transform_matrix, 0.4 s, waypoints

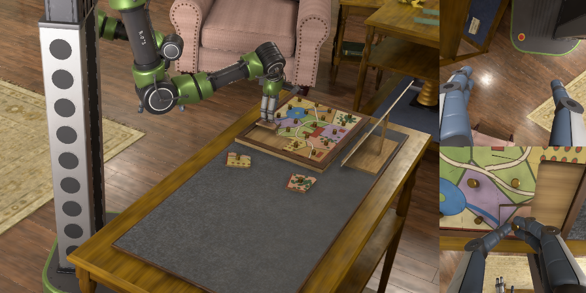R 494 7 852, 0 0 -100, -35 -94 0, 2, tips 0 -10 146, 12 9 147, -12 9 147. L 128 221 739, 16 0 -99, -99 0 -16, 126, tips 0 75 145, 12 -74 147, -12 -74 147. Base. Camera 345 -1796 1826, 0 85 -52, 100 4 6
right matrix: 0.936 -0.351 0.000 0.494 -0.351 -0.936 0.000 0.007 0.000 0.000 -1.000 0.852; gripper: 0.002; thumb: 0.000 -0.010 0.146; index: 0.012 0.009 0.147; middle: -0.012 0.009 0.147
left matrix: -0.001 -0.987 0.161 0.128 -1.000 0.001 -0.001 0.221 0.001 -0.161 -0.987 0.739; gripper: 0.126; thumb: 0.000 0.075 0.145; index: 0.012 -0.074 0.147; middle: -0.012 -0.074 0.147
base: 0.000 0.000 0.000

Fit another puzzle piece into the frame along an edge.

right matrix: 0.940 -0.341 -0.001 0.497 -0.341 -0.940 -0.001 0.009 -0.001 0.001 -1.000 0.840; gripper: 0.000; thumb: 0.000 -0.007 0.145; index: 0.012 0.007 0.146; middle: -0.012 0.006 0.146
left matrix: -0.001 -0.987 0.160 0.128 -1.000 0.001 -0.001 0.221 0.001 -0.160 -0.987 0.739
